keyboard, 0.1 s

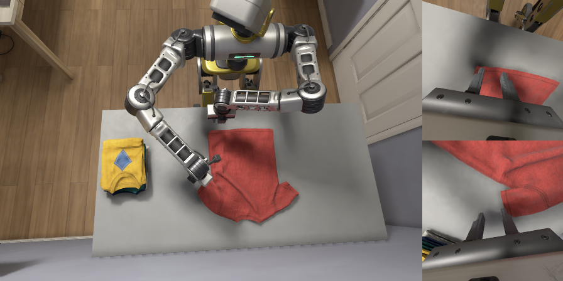R -14 1011 120, 0 100 0, 74 0 -67, 36. L 75 1000 365, 0 100 0, 100 0 5, 36. Base. Camera 1902, 4 96 26, 100 -4 0

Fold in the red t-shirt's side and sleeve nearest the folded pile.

B 4 0 0.0
